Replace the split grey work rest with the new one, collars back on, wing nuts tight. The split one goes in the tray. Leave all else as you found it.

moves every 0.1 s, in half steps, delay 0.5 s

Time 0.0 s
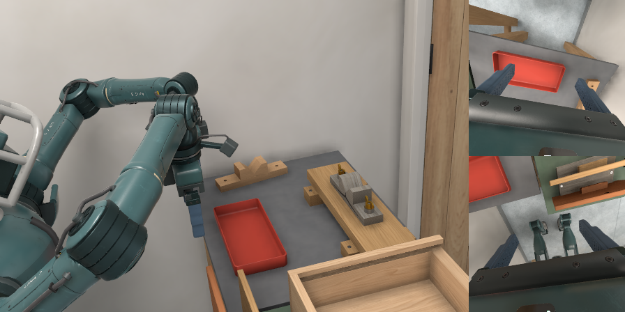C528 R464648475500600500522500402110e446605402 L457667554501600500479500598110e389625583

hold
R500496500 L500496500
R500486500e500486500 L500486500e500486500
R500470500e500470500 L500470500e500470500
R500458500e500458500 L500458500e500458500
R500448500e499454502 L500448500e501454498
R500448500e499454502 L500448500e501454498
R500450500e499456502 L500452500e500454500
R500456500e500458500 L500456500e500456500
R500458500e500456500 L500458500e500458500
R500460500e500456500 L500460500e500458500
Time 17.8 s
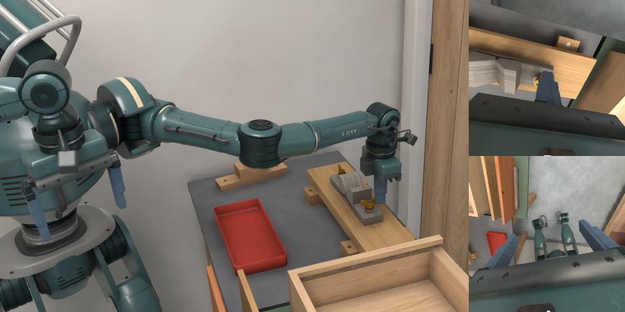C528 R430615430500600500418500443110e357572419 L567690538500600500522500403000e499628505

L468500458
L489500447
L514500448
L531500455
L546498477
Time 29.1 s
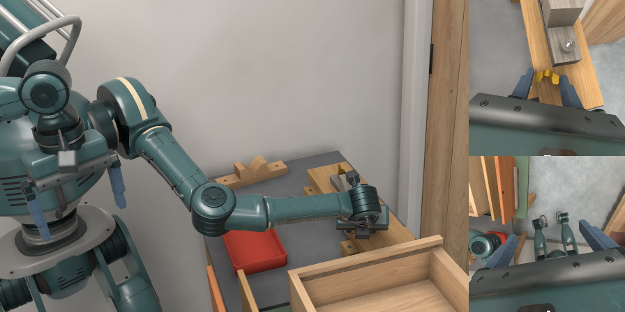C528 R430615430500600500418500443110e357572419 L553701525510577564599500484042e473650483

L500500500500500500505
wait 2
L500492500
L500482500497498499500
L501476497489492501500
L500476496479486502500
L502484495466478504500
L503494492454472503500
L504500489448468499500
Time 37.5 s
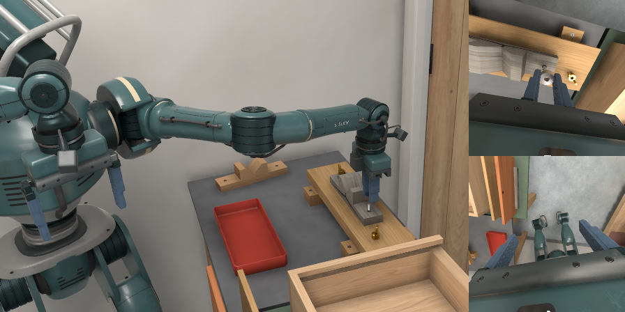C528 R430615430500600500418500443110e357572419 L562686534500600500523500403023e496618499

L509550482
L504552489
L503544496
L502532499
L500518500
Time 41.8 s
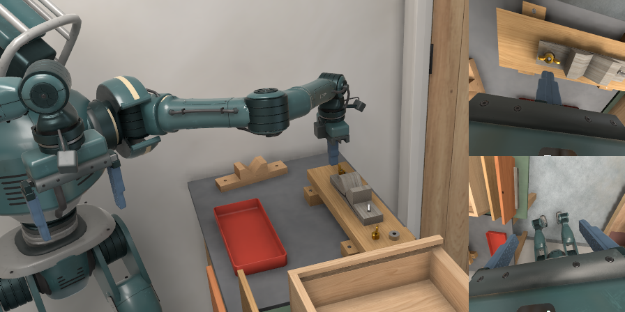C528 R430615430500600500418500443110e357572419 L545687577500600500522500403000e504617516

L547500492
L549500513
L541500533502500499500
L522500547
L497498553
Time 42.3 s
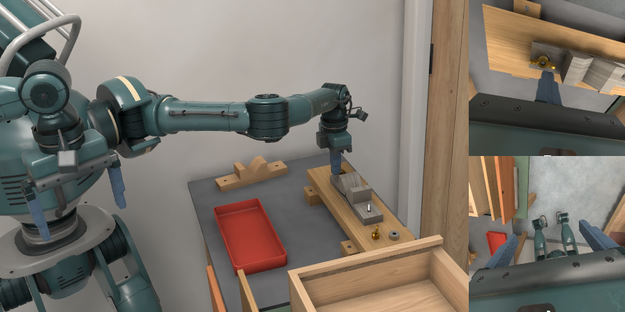C528 R430615430500600500418500443110e357572419 L548691573500600500523500403000e504619515

L478498549
L459498534
L448500513
L449500488
L456498471
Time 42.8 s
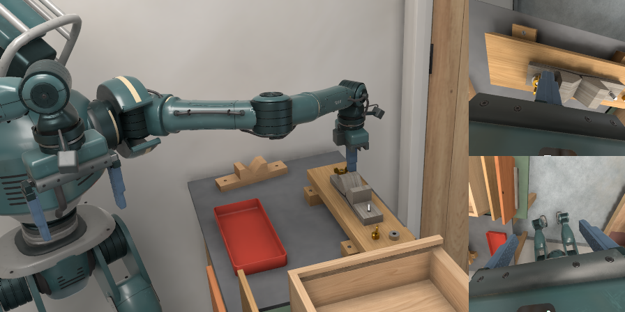C528 R430615430500600500418500443110e356572419 L557691579500600500523500403000e507621526

L477498454
L498500447
L520502450
L538500461498500501500
L550500484
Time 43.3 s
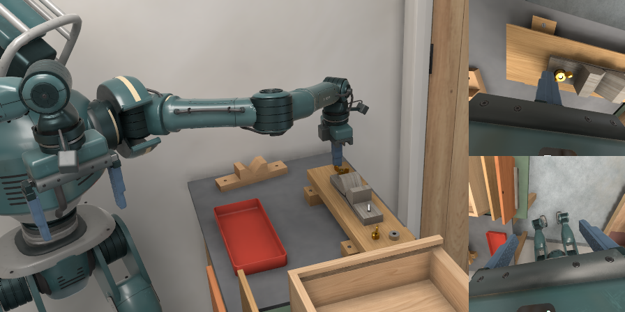C528 R430615430500600500418500443110e357572419 L546691583500600501523501403000e506618520

L553500507
L543500528
L529500544
L506500553
L486500552
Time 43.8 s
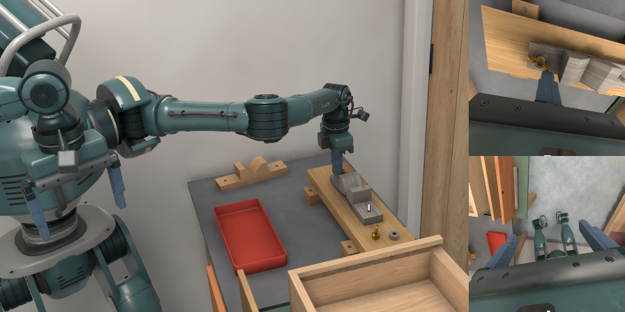C528 R430615430500600500418500443110e357572419 L550691572500600500523501403000e504619515

L464498540
L451498522
L449498497
L453500477
L470500457
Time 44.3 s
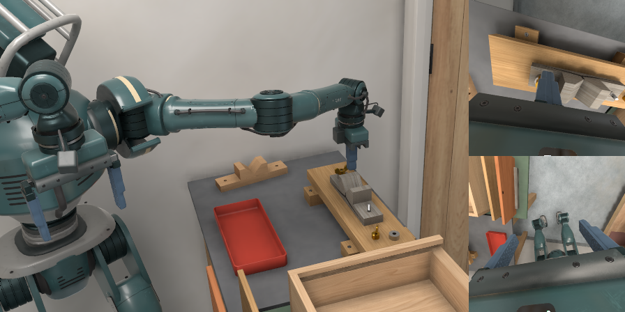C528 R430615430500600500418500443110e356572419 L557691580500600500523500403000e507620527

L489500447
L512500449
L531500455
L547500474
L552500496
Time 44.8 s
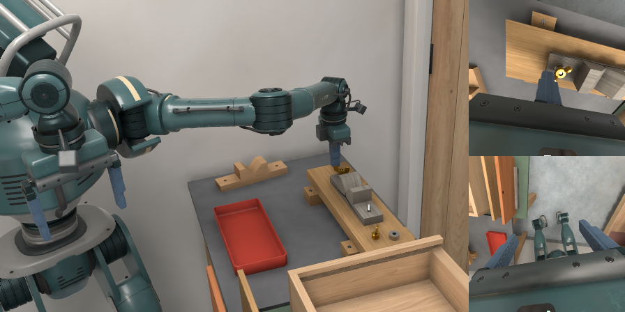C528 R430615430500600500418500443110e357572419 L545690581500600500523500403000e505618518

L547500523
L536500540
L513500552
L493500553
L471498544
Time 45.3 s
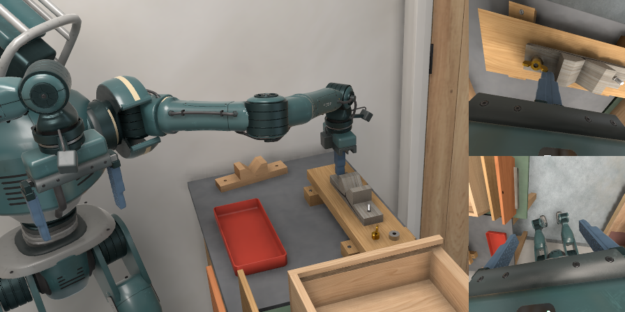C528 R430615430500600500418500443110e357572419 L551690572500600500523500403000e505619517

L454498530
L448498504
L452500484e489498456
L462500465
L480500452
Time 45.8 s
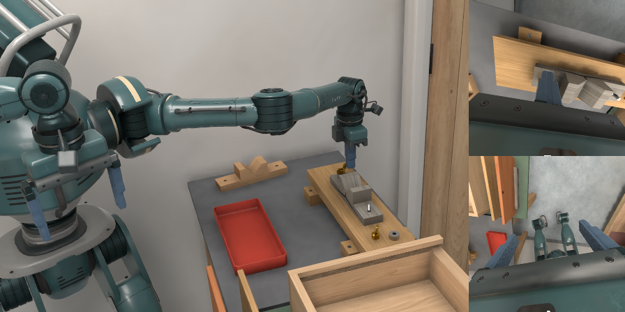C528 R430615430500600500418500443110e356572419 L556690582500600500523500403000e507620527

L506500445
L525500452
L544500467
L551500490
L549500513
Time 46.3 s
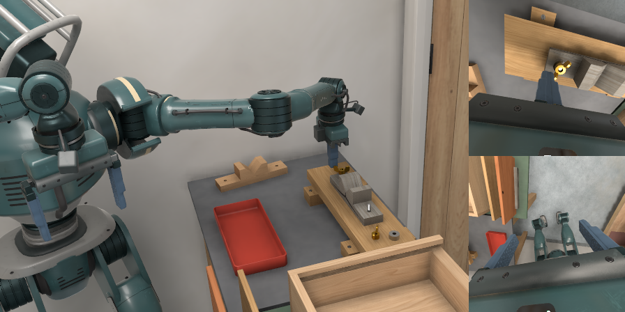C528 R430615430500600500418500443110e357572419 L545690580500600500523500403000e505618517

L540500531
L522500547
L501500555
L480500548
L460500536
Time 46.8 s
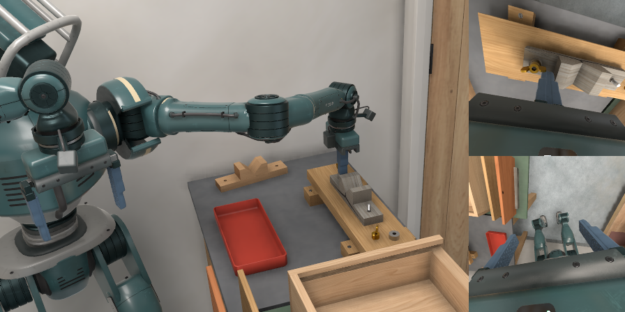C528 R430615430500600500418500443110e357572419 L553690572500600500523500403000e505619518

L450498512
L451498491
L464498478
L481500476
L494500483
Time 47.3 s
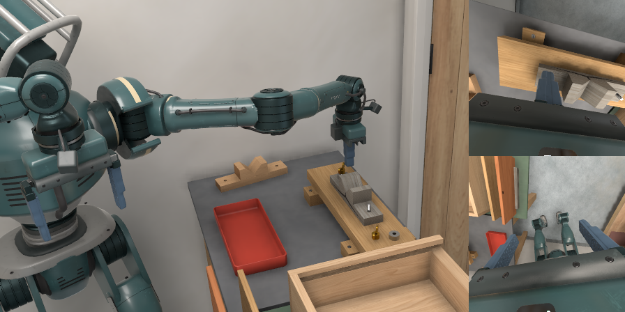C528 R430615430500600500418500443110e357572419 L554690583500600500523500403000e507620526

hold
hold
hold
L504490503
L505482506
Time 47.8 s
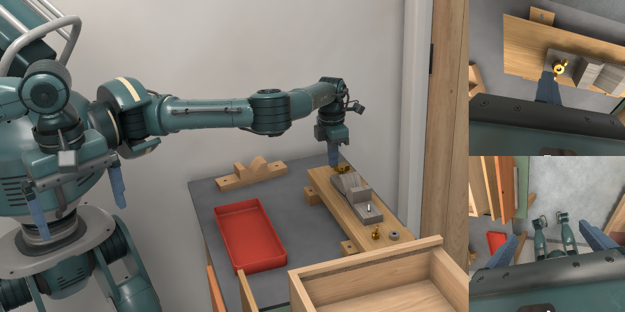C528 R430615430500600500418500443110e357572419 L546690581500600500523500403000e505618519

L512480501500502500500
L516484492500506500533
L521490485500508500500
L520496486500508500500
L513504491500506500500
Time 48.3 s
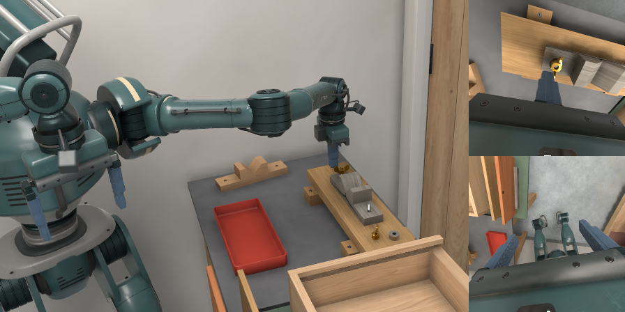C528 R430615430500600500418500443110e357572419 L546688581500600500523500403000e505617519

L507512496500506500500
L504518498
L502524499
L500524500
L500522500
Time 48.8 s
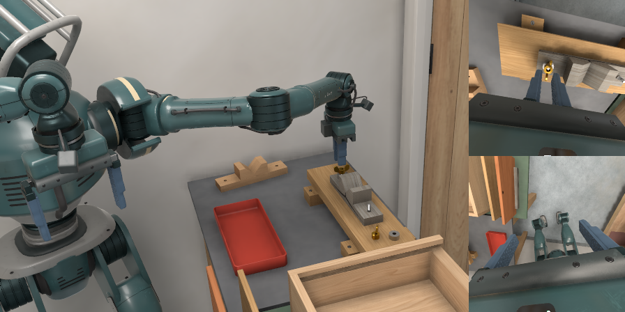C528 R430615430500600500418500443110e357572419 L550686578500600500517500401027e505617519

L500516500
L501510502
hold
hold
L499500498500500500467
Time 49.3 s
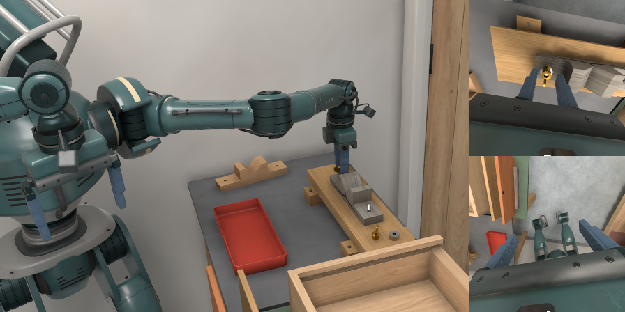C528 R430615430500600500418500443110e357572419 L551691578500600500516500401033e506619520

hold
L500500500
hold
hold
hold
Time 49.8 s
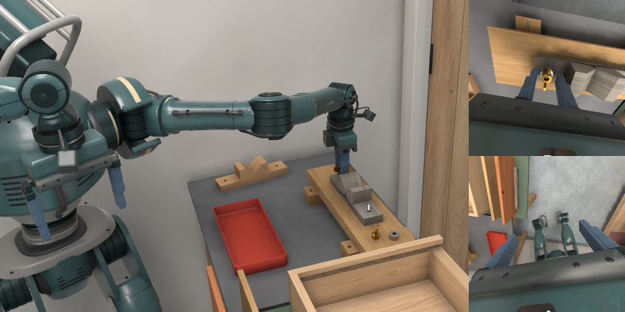C528 R430615430500600500418500443110e357572419 L551693578500600500516500401030e506620520

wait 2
L500500500500478500500
L500500500500454500500
L500500500500424500500
L499500498499402498500
L499500498499392498500
L499500498500390500500
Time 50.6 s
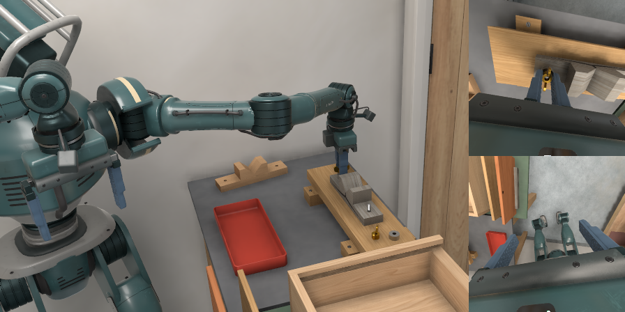C528 R430615430500600500418500443110e357572419 L551693578500600500517500401017e506620520

L499500498500390500500
L501500497500390500500
L501500497500390500500
L502498499499392498500
L502496499499410498500
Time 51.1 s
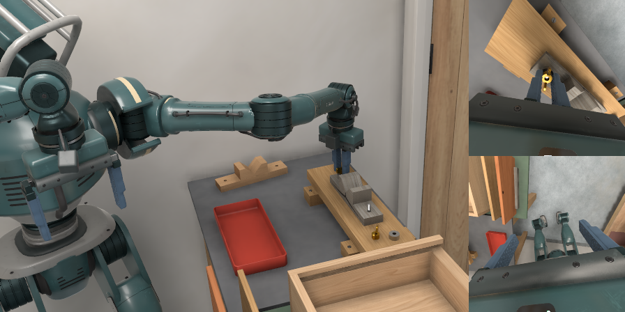C528 R430615430500600500418500443110e357572419 L551693578500600500581500442017e506621520

L502492499500436500500
L499492498500466500500
hold
hold
L501500502500500500500
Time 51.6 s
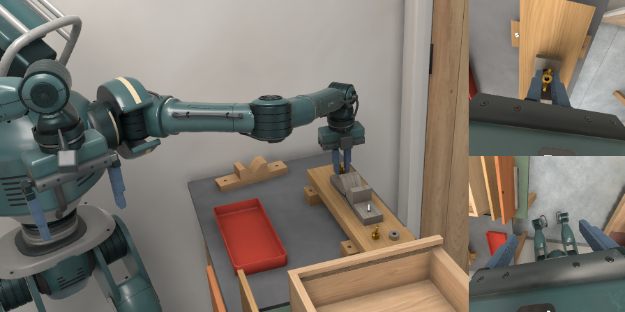C528 R430615430500600500418500443110e357572419 L551692578500600500594500534017e506622520

hold
L500498500
L500488500500502500500
L498478501500506500500
L496472509500512500500
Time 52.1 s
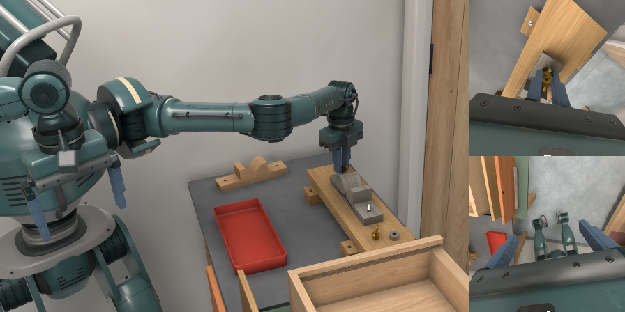C528 R430615430500600500418500443110e357572419 L551691578500600500584500554017e506621520

L489472523500518500500
L479482547500524500500
L470494569500528500500
L468510574500532500500
L471524566500532500500
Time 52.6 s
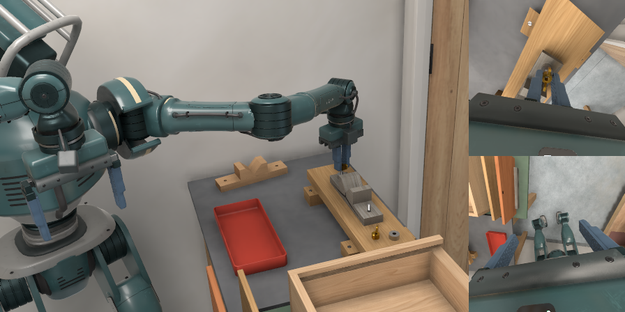C528 R430615430500600500418500443110e357572419 L551688578500600500586500551017e506619520

L479538547502520499500
Re502500499 L486544530502508499500e503526523
L493550517
L496550509
L498544505
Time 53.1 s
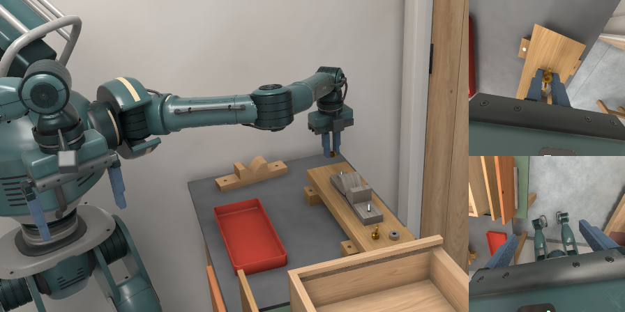C528 R430615430500600500418500443110e357572419 L544687592500600500596500529017e508619530

L499532503
L500518500
L499508498500500500516
hold
hold
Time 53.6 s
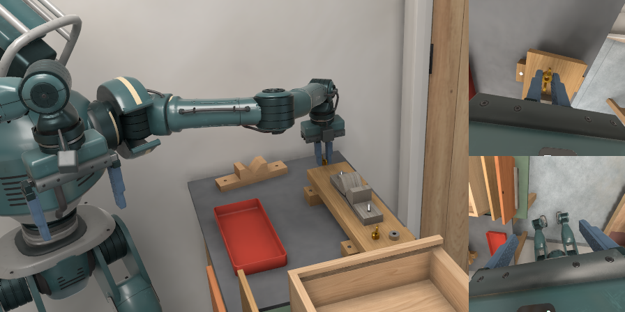C528 R430615430500600500418500443110e357572419 L542699598500600500597500523017e508625534

hold
hold
hold
L500488500
L500474500
